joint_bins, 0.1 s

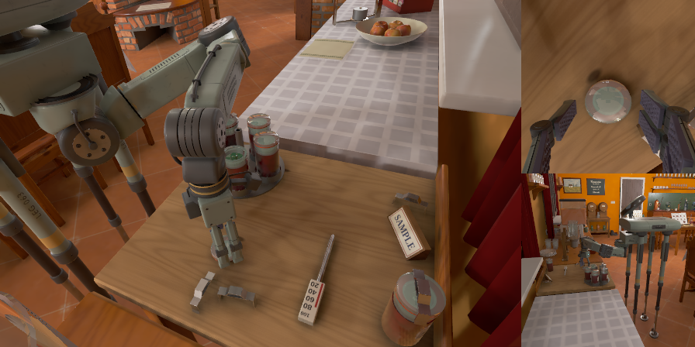R joints -60 106 79 131 -110 -87 62, 568 -56 38, 0 0 -100, 72 -70 0, 76. Torso joints 541. Base. Camera 802 -331 504, -34 67 -66, 91 40 -7

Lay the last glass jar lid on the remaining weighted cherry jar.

128 128 130 129 129 130 128 161 128 128 128 128
